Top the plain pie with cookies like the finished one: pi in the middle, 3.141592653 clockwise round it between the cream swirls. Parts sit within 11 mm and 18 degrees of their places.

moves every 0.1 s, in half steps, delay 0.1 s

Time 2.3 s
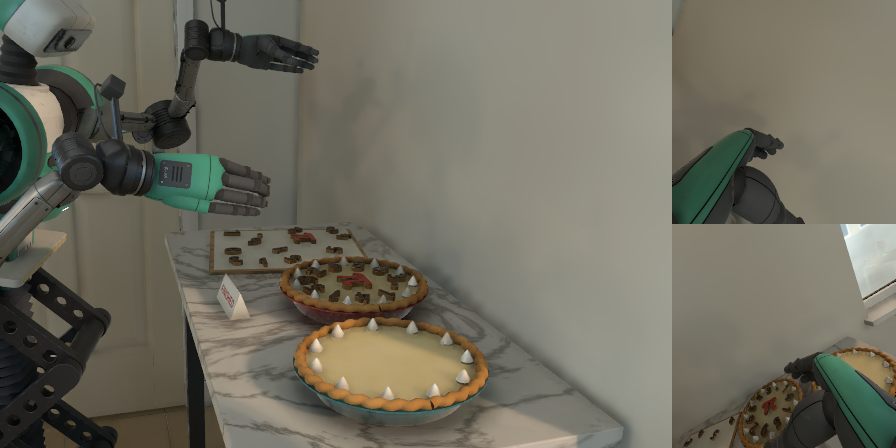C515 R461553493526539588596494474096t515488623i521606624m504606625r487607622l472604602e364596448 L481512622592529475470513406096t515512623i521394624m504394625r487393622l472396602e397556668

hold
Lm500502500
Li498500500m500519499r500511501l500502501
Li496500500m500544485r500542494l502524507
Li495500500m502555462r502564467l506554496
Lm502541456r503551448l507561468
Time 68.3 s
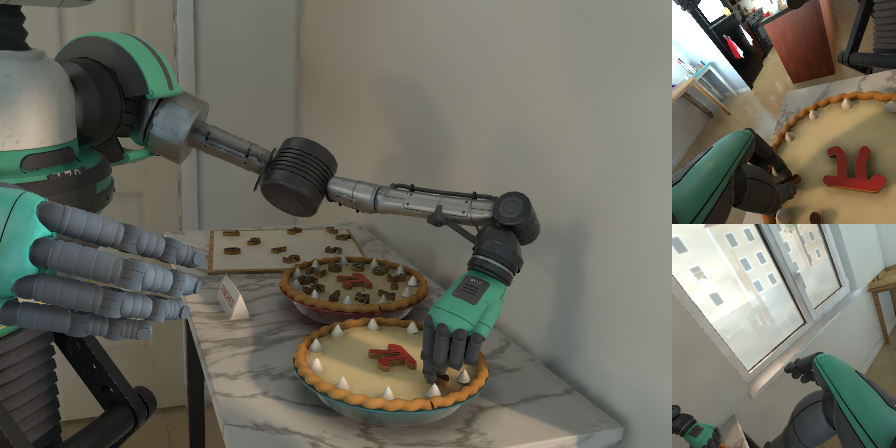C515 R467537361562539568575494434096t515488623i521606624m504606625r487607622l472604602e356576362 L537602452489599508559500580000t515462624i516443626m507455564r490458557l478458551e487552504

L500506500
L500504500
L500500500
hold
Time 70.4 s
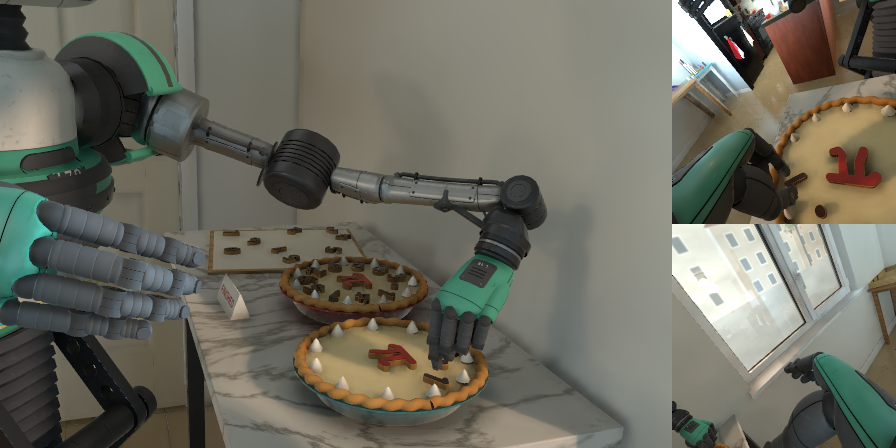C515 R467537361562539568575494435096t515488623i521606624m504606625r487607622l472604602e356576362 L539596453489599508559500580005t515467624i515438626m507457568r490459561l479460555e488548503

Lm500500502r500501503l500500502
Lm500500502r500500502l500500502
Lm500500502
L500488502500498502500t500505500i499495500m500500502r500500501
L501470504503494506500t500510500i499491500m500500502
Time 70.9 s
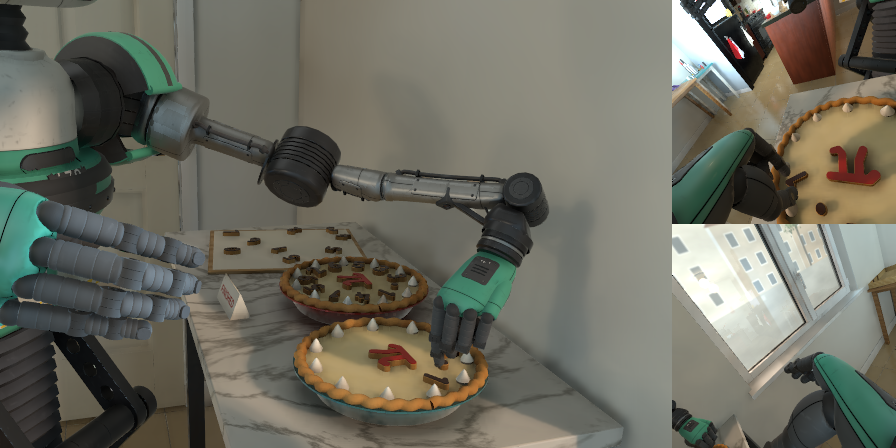C515 R467537361562539568575494435096t515488623i521606624m504606625r487607622l472604602e356576362 L539596453489599508559500580005t515468624i515438626m507457571r490460566l479461559e488548503

L503464518503476508500m499500502
L504476538503452508500m499500502
L506492558503432508500
L505496566504422510500m500500501
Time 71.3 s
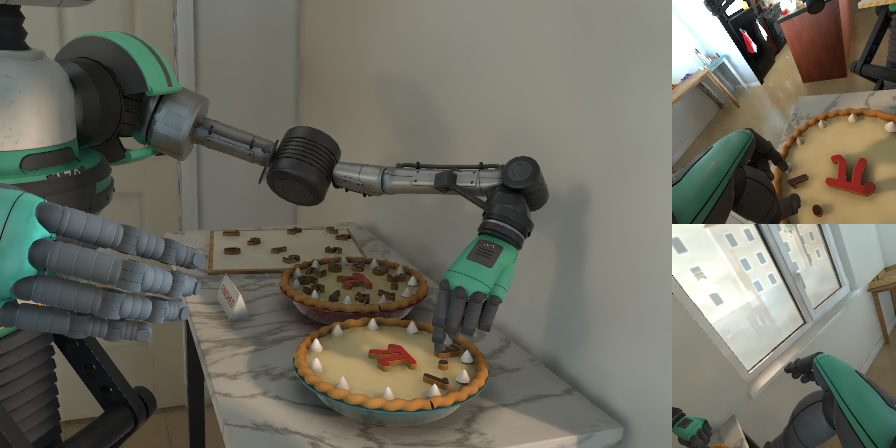C515 R467537361562539568575494435096t515488623i521606624m504606625r487607622l472604602e356576362 L540591456484598508545500589019t515477624i515430626m506457574r490460566l479461559e488550510

L506498568502416510500
L506500568500416510500e451540616
L504500568499416508500
L503498566497416509500
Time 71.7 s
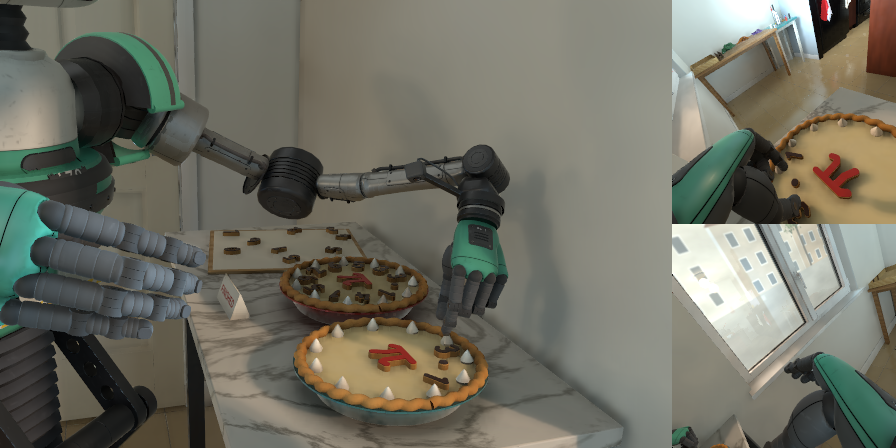C515 R467537361562539568575494435096t515488623i521606624m504606625r487607622l472604602e356576362 L540590470476597497491501600020t515478624i515429626m506457574r490460566l479461559e481561533

L502498569497416509500
L502500569495418509500
L502500569495418507500
L501500567495416505500
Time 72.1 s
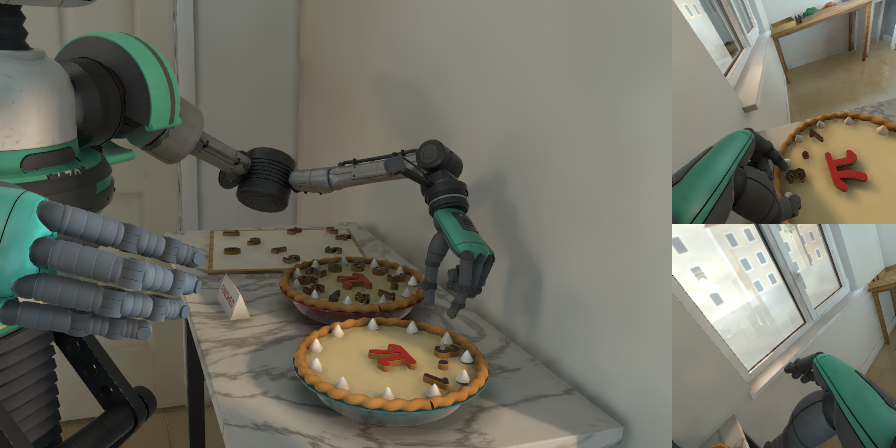C515 R467537361562539568575494435096t515488623i521606624m504606625r487607622l472604602e356576362 L541590483477595481438501578020t515478624i515429626m506457574r490460566l479461559e468563553

L500500569495416505500
L498500569493416505500
L498502569492416503500
L498502569492416501500
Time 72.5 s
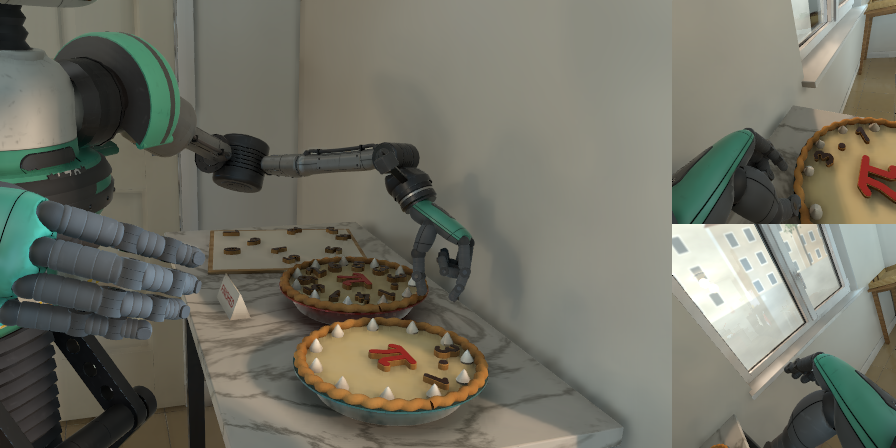C515 R467537361562539568575494435096t515488623i521606624m504606625r487607622l472604602e356576362 L541590496489594467405501532020t515478624i515429626m506457574r490460566l479461559e455558569

L494502572492416501500e449502525
L493502576492416499500e451526508
L491504579492414499500
L490502583493414497500
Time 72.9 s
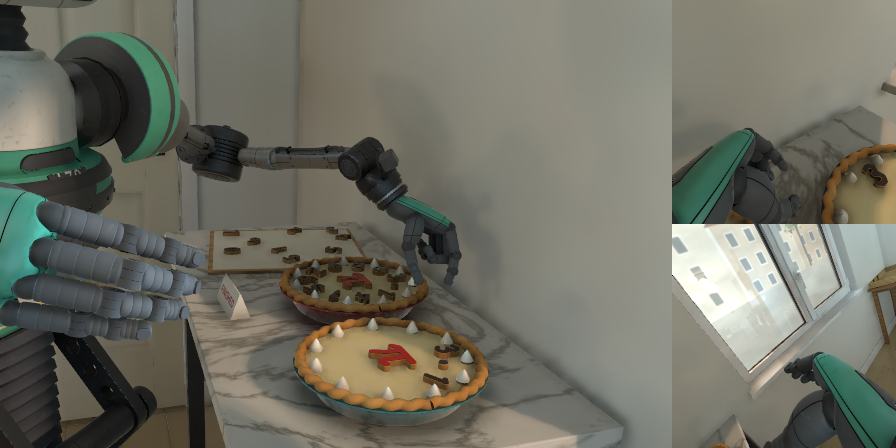C515 R467537361562539568575494435096t515488623i521606624m504606625r487607622l472604602e356576362 L541590509511591460403501476020t515478624i515429626m506457574r490460566l479461559e444557575

L487504588493414497500
L483504590495416497500
L480504597495416497500e483532483
L475504604497414494500e485526486
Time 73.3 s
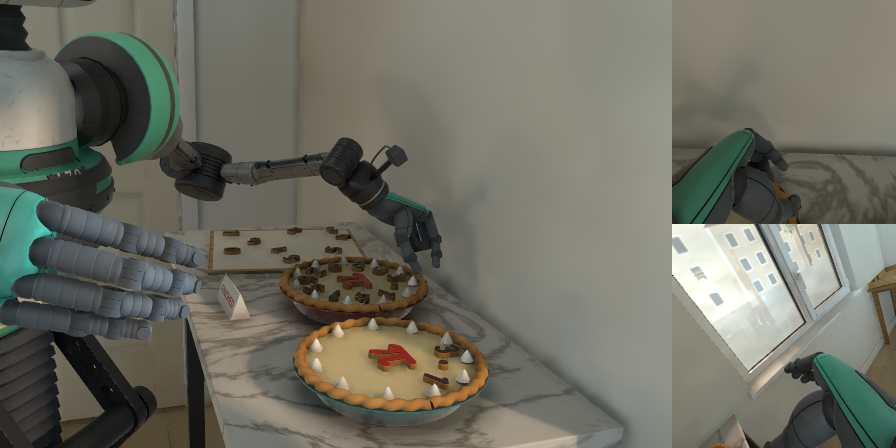C515 R467537361562539568575494435096t515488623i521606624m504606625r487607622l472604602e356576362 L540589526535588469432501426020t515478624i515429626m506457574r490460566l479461559e437566572

L469506617497414492500e482526487
L461508630499416492500e475526486
L452508644499422492500e462522490
L441506654501434492500e448516495
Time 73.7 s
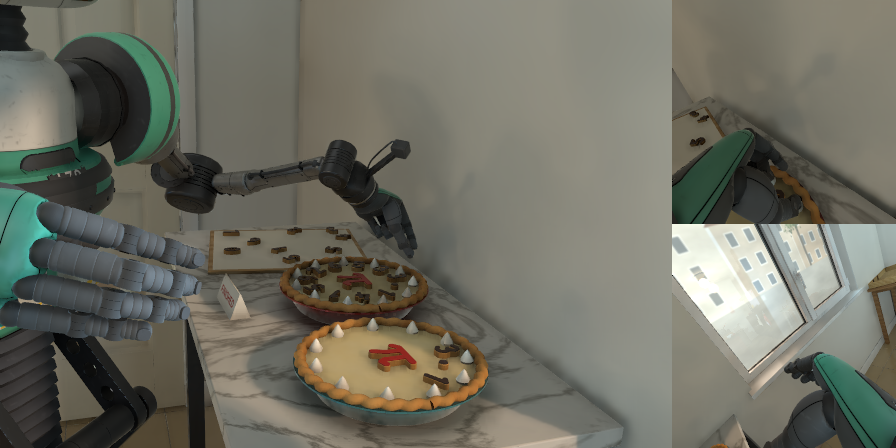C515 R467537361562539568575494435096t515488623i521606624m504606625r487607622l472604602e356576362 L535589550553585491483501402020t515478624i515429626m506457574r490460566l479461559e433571570

L436508659501444494500e438516496
L434512659501450494500e442512494
L436516657503448493500e456510491
L438524657503444495500e474510492
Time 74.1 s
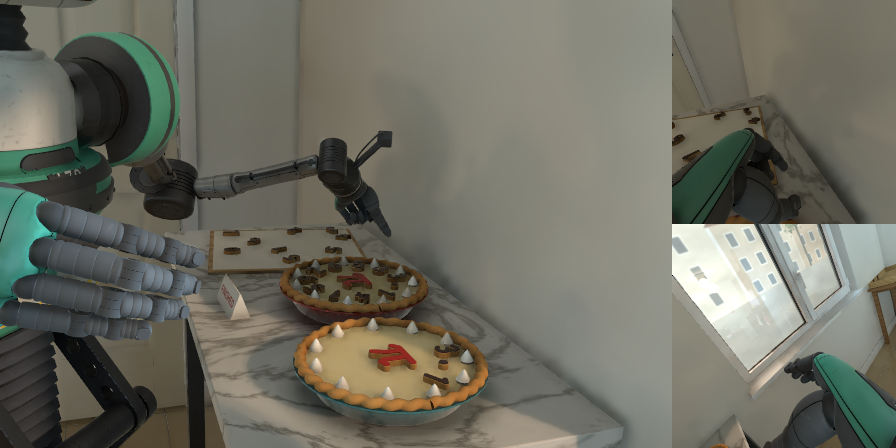C515 R467537361562539568575494435096t515488623i521606624m504606625r487607622l472604602e356576362 L524589581558581513522500403020t515478624i515429626m506457574r490460566l479461559e421574569

L443536654503436495500e505510493
L452550644503426495500e537508494
L465558628504420497500e570504492
L480564607504420499500e596496490
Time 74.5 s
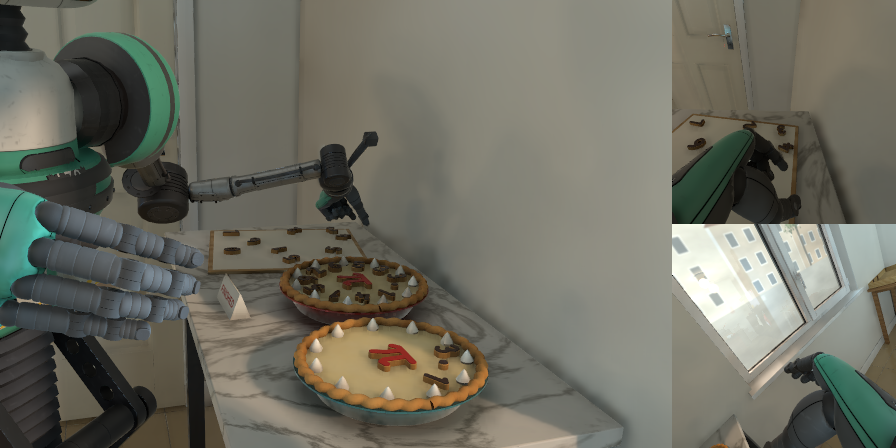C515 R467537361562539568575494435096t515488623i521606624m504606625r487607622l472604602e356576362 L513595613551577539560500420020t515478624i515429626m506457574r490460566l479461559e421575568

L488560581502430500500
L491546556502446500500
L493530532500466502500
L494516511
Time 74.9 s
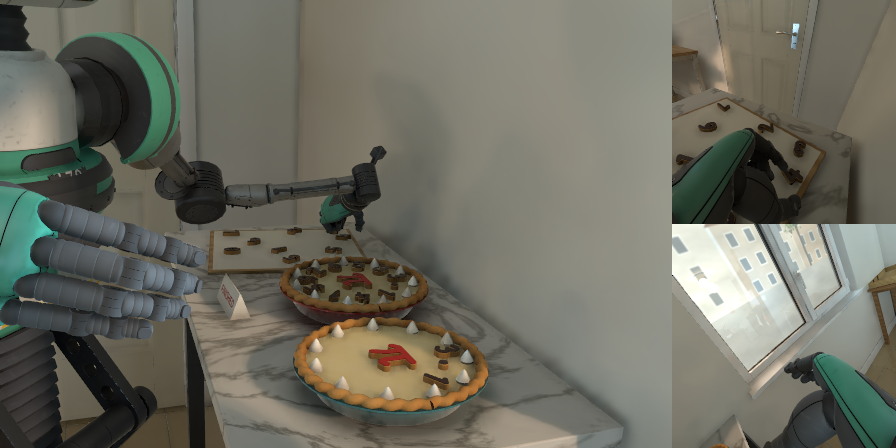C515 R467537361562539568575494434096t515488623i521606624m504606625r487607622l472604602e356576362 L510604633529575560590500456020t515478624i515429626m506457574r490460566l479461559e438573566

hold
hold
hold
hold
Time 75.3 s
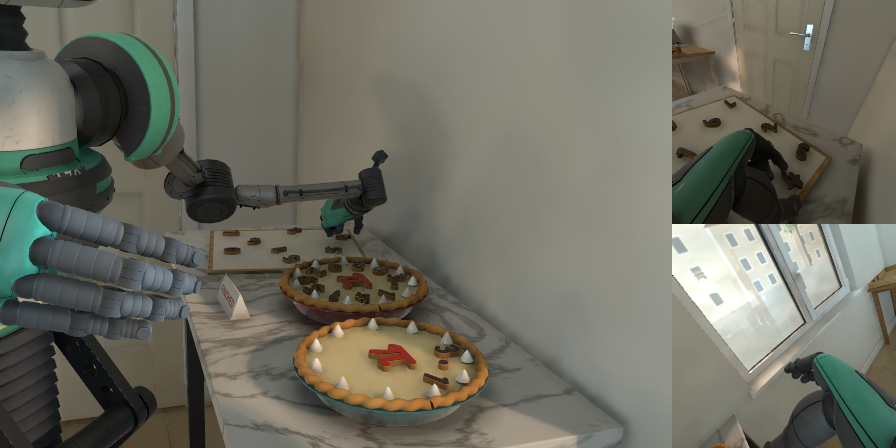C515 R467537361562539568575494435096t515488623i521606624m504606625r487607622l472604602e356576362 L509606634524575561593501462020t515478624i515429626m506457574r490460566l479461559e442573565

hold
L500502502
L497502505
L495502509500498498500
L495504509
L495506509
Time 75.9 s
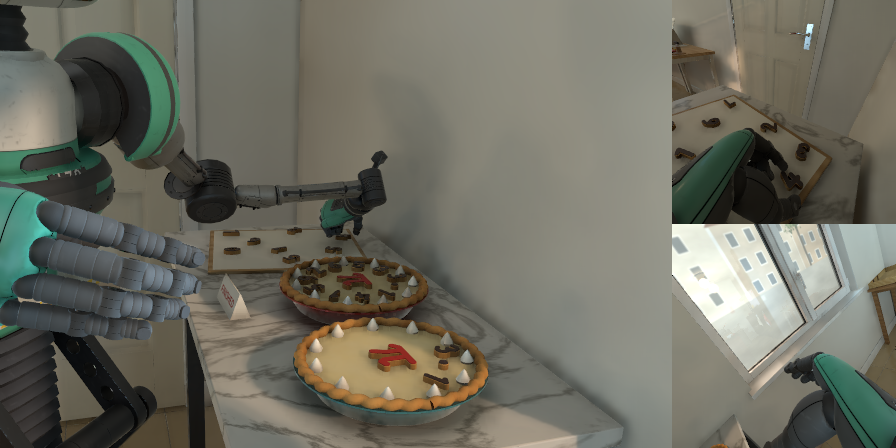C515 R467537361562539568575494435096t515488623i521606624m504606625r487607622l472604602e356576362 L508607635524575561593500463020t515478624i515429626m506457574r490460566l479461559e442573565

L495504509
L495504509
L495504509
L495506507498498500500
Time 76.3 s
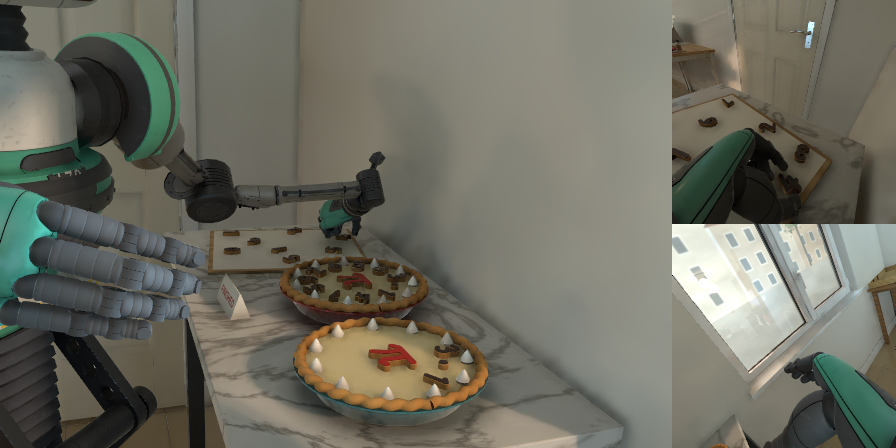C515 R467537361562539568575494435096t515488623i521606624m504606625r487607622l472604602e356576362 L508608637524575561593500463020t515478624i515429626m506457574r490460566l479461559e442573565

L497506507
L499508504
L498508502
L498508500
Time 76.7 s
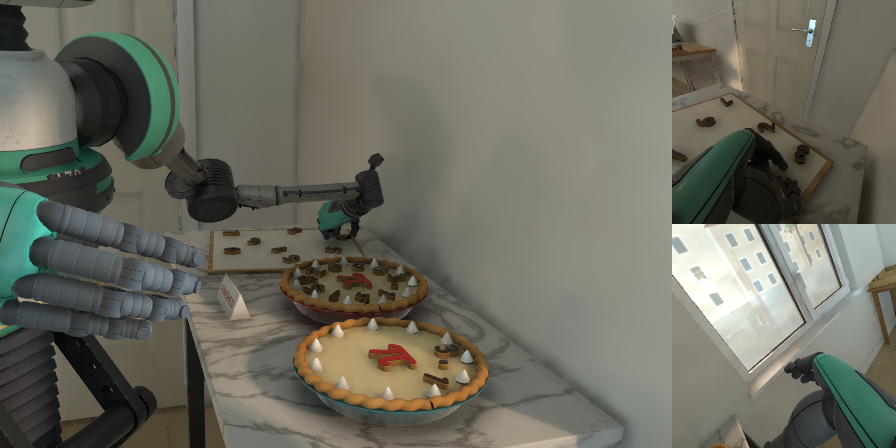C515 R467537361562539568575494435096t515488623i521606624m504606625r487607622l472604602e356576362 L507609638524576561593500464020t515478624i515429626m506457574r490460566l479461559e442572565

L500508500
L500506500
L500506500
L500500500
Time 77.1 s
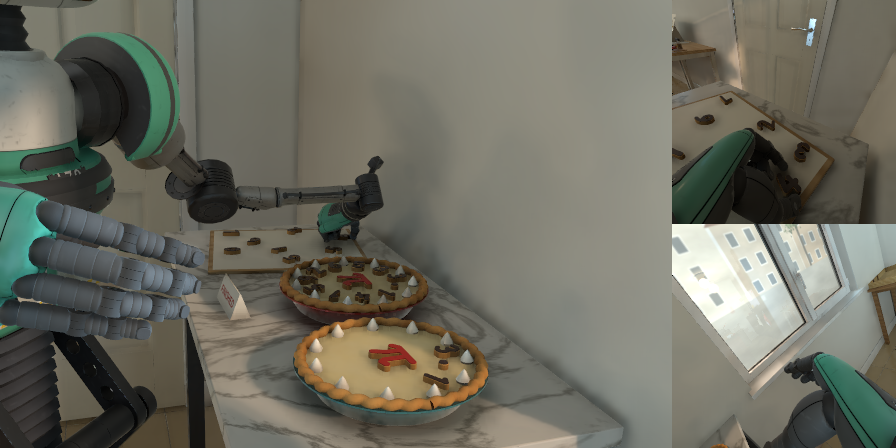C515 R467537361562539568575494435096t515488623i521606624m504606625r487607622l472604602e356576362 L507611638524576561593500464019t515477624i515429626m506457574r490460566l479461559e442573565

hold
hold
hold
hold
hold
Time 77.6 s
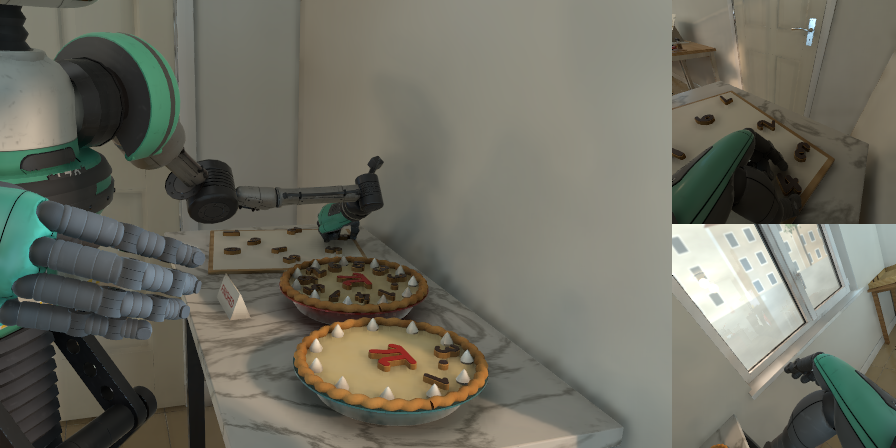C515 R467537361562539568575494435096t515488623i521606624m504606625r487607622l472604602e356576362 L507611638524576561593500464019t515477624i515429626m506457574r490460566l479461559e442573565

Lt499496500i500506500
Lt499495500i500507500
Lt500495500i501507500
Lt500495500i501507500
Lt500496500i501507500
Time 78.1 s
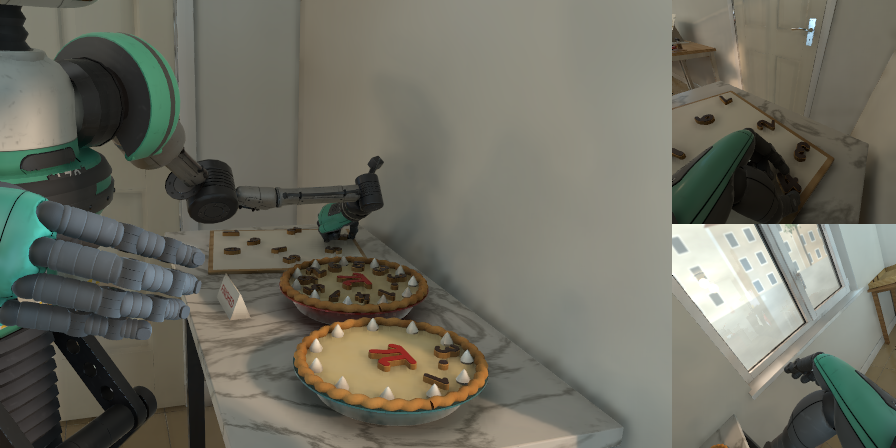C515 R467537361562539568575494435096t515488623i521606624m504606625r487607622l472604602e356576362 L507611638524576561593500464012t515473624i515436626m506457574r490460566l479461559e442573565

Lt499496500i500507500
Li500505498
Lt500493498i501508497m500500497r500500497l500500498
Lt500495498i501505498
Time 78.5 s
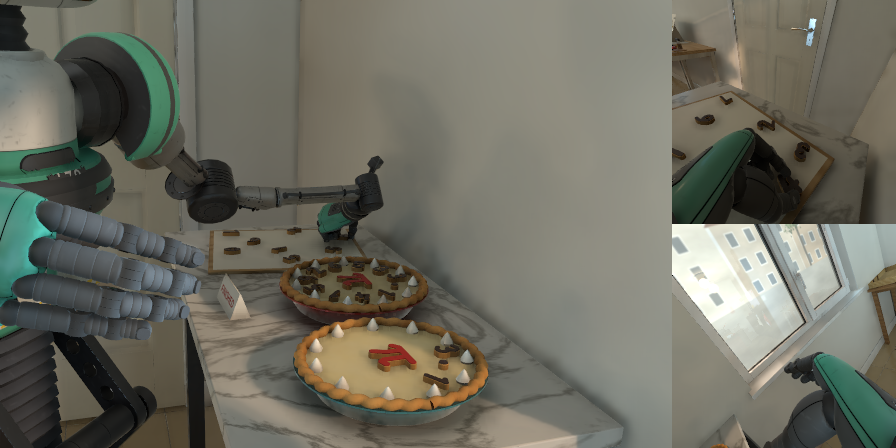C515 R467537361562539568575494435096t515488623i521606624m504606625r487607622l472604602e356576362 L507611638524576561593500464009t515472625i515440626m506457574r490460566l479461559e442573565

Li501504499m500500497r500500497l501500497
Lm500500497r500500497
Lm500500497r500499498l500499498
hold
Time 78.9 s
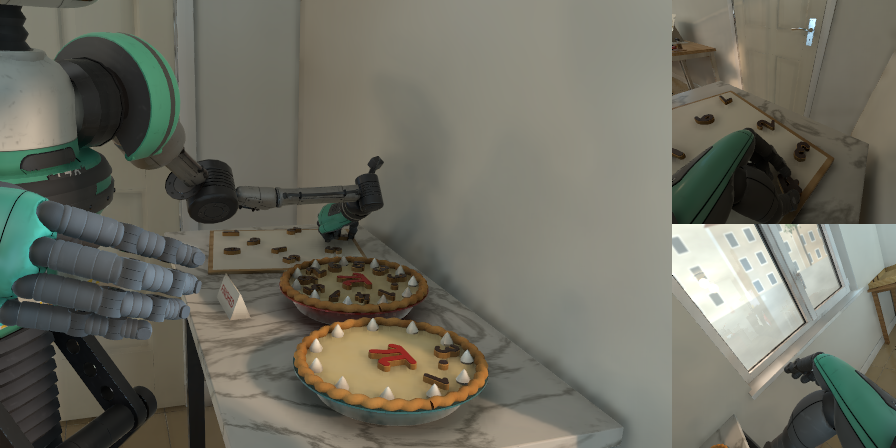C515 R467537361562539568575494435096t515488623i521606624m504606625r487607622l472604602e356576362 L507611638524576561593500464009t515472624i516440626m506456570r490460562l479461556e442573565

L500498500
L498482500500502502500
L498460502502506502500
L496454503502524502500
L493464505500544500500
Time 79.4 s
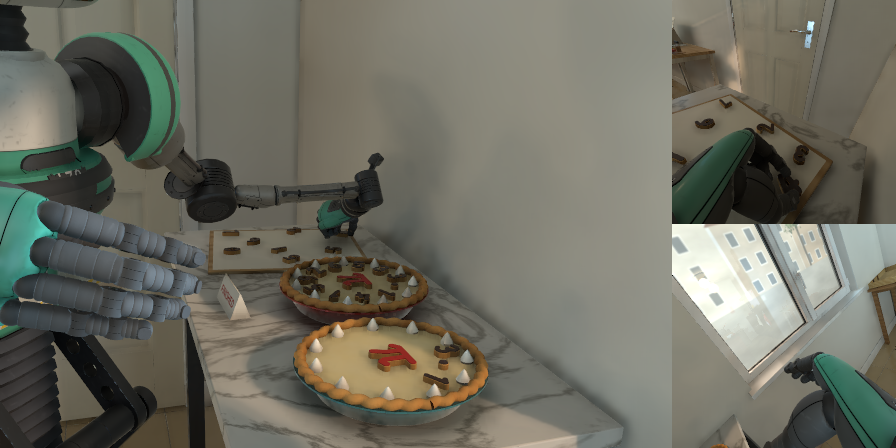C515 R467537361562539568575494435096t515488623i521606624m504606625r487607622l472604602e356576362 L507607638524576561593501463009t515472624i516440626m506456569r490459561l478460555e441572566

L487480506498560500500
L487488506500566500500
L487494506500568500500e393498506
L489496508500568498500e399488505
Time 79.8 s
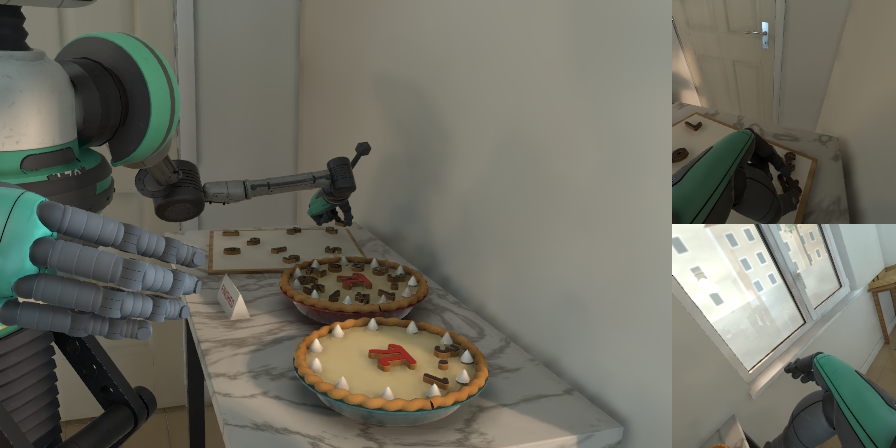C515 R467537361562539568575494435096t515488623i521606624m504606625r487607622l472604602e356576362 L506602639544576548573501431009t515472624i516440626m506456569r490459561l478460555e423574569

L491498508500568498500e409482503
L491500508500568498500e419476504
L491502508500568500500t501494499i500505498m500500499r500500499l501500499e431464510
L493504509500568500500t502492499i501507498m500500498r500499498
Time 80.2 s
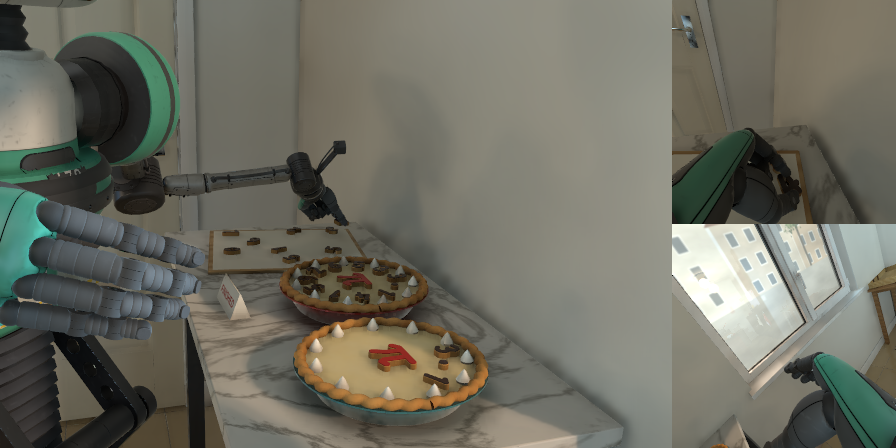C515 R467537361562539568575494435096t515488623i521606624m504606625r487607622l472604602e356576362 L505602639561576522533501406009t515472624i516440626m506456569r490459561l478460555e405571570

L493512507498568498500t502491498m500500497l500499498e463456519
L495518507498564498500t501490498i501508498r500499498e480466516
L495520507498550498500i501509497m500499497r500499498l500499498e498482511
L499520506500536498500t500492498r500499498e509494507
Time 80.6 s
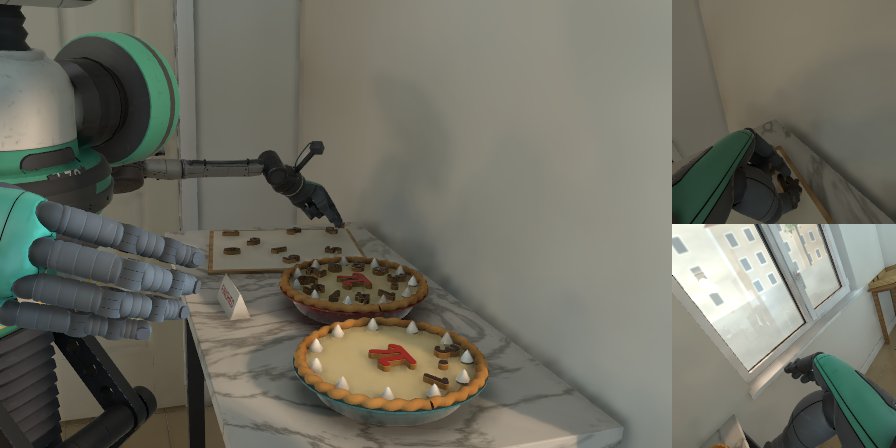C515 R467537361562539568575494435096t515488623i521606624m504606625r487607622l472604602e356576362 L504604639565576492487500401008t516471624i516440626m506456566r490458559l478459553e396562573

L499516504500522498500t500493498i501508497e509500503
Lt500496499i500505499
Lm500501502r500501501l500501501
Lt501494499i501505499r500501502l500501502
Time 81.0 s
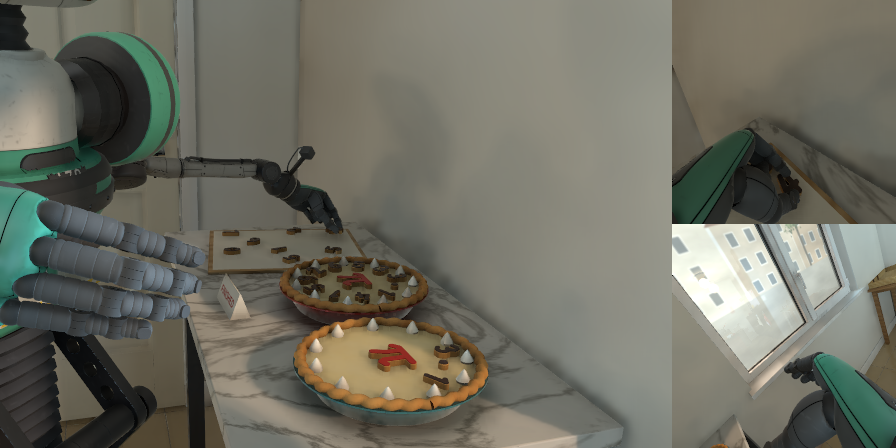C515 R467537361562539568575494435096t515488623i521606624m504606625r487607622l472604602e356576362 L504607639563575481470501405009t516472624i516440626m506455564r490457558l478459552e398561574

Lm500501503
L502502500
L502506498498500502500
L502508498
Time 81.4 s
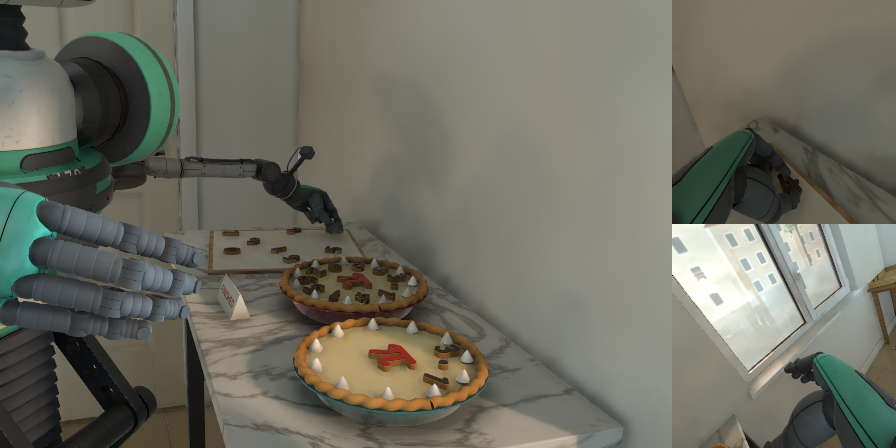C515 R467537361562539568575494435096t515488623i521606624m504606625r487607622l472604602e356576362 L504607639563575481470501405008t516471624i516440626m506457567r490458560l478460554e398561574

L502510498
L502510500
L500510500
L500510500
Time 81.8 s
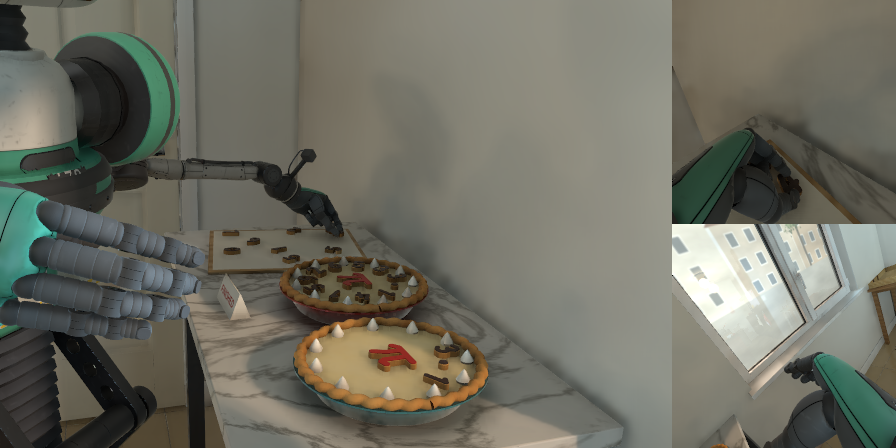C515 R467537361562539568575494435096t515488623i521606624m504606625r487607622l472604602e356576362 L504609639563575480470500405008t516471624i516440626m506457568r490458560l478460554e398562574

L498510500
L500508500
L500506498
L500504498
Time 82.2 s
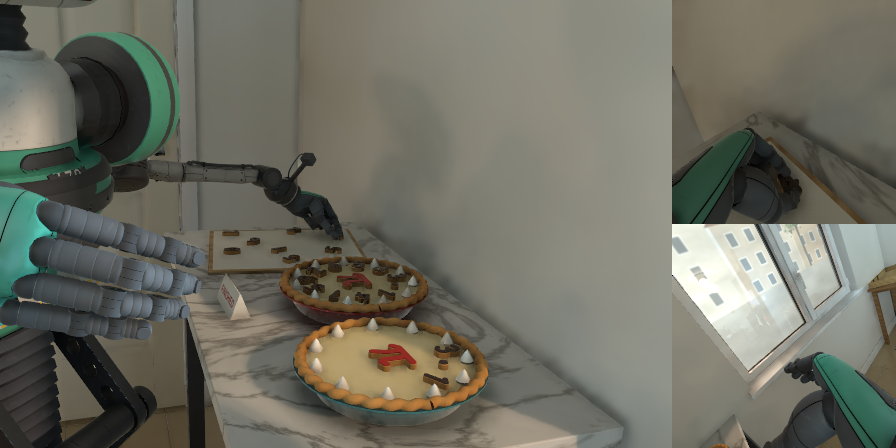C515 R467537361562539568575494435096t515488623i521606624m504606625r487607622l472604602e356576362 L504611639563575480470500405008t516471624i516440626m506457568r490458560l478460554e399562573

L500506500
L500500500
hold
hold
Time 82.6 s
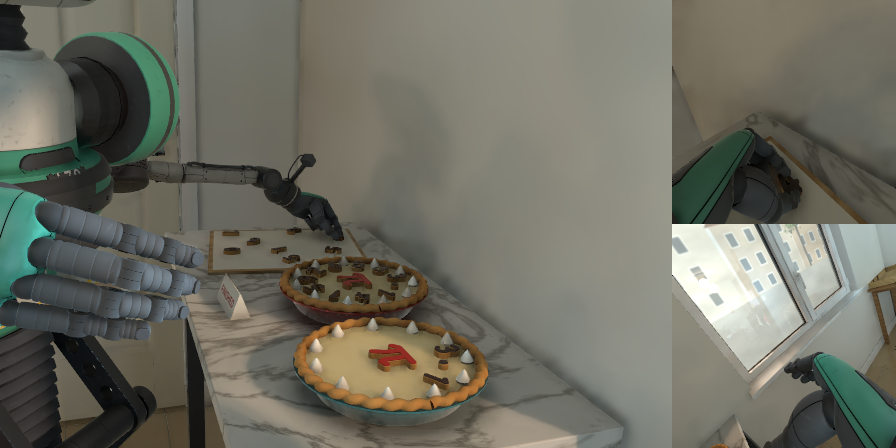C515 R467537361562539568575494435096t515488623i521606624m504606625r487607622l472604602e356576362 L504611639563575480470500405008t516471625i516440626m506457568r490458560l478460554e399563573

hold
hold
hold
Lt500497499i500503499
L500498500t500499500i500501500
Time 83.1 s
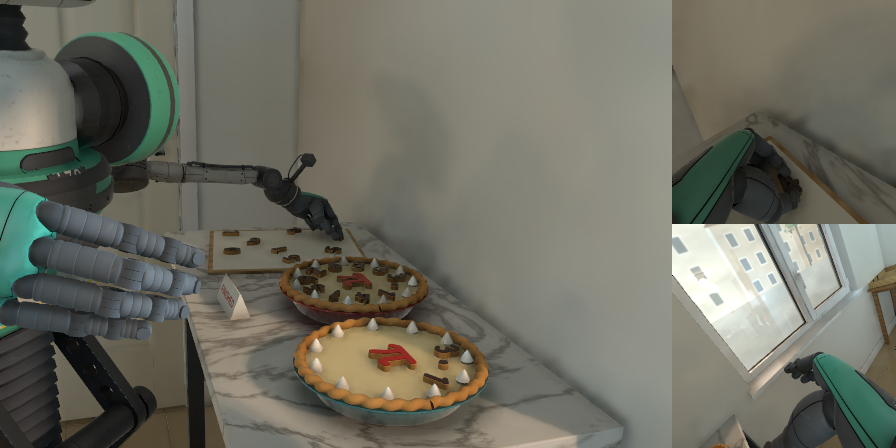C515 R467537361562539568575494435096t515488623i521606624m504606625r487607622l472604602e356576362 L504611639563575480470500405008t516471625i516440626m506457568r490458560l478460554e399563573

Lt500501500i500499500
Lt500501500i500498500
Lt500502500i500498500
Lt500503500i499497500
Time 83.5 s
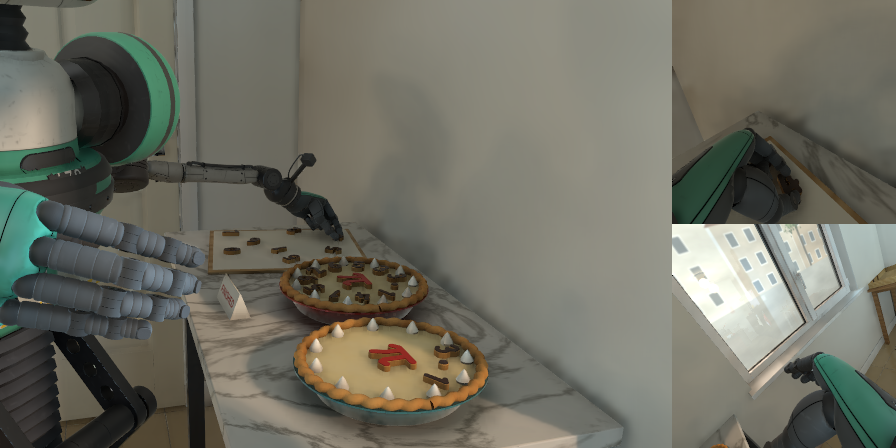C515 R467537361562539568575494435096t515488623i521606624m504606625r487607622l472604602e356576362 L504611639563575480470500405011t516473625i516438626m506456568r490458560l478460554e399563573

Lt500506500i499492500m500500502r500500502l500500502
Lt500503500m500501503
Lt499500500m500500505r500500503l500500503
Li500499500m500501503
